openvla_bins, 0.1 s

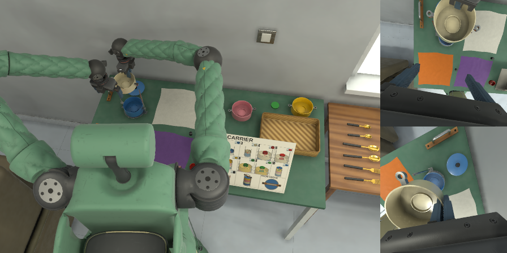R -325 -277 1825, 5 51 86, 34 -82 46, 3. L -391 -164 1660, 9 39 92, 95 23 -19, 110. Base. Camera 1672, -5 -51 -86

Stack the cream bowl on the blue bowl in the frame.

129 131 134 128 128 128 0 129 128 128 128 128 128 255 128 128 128
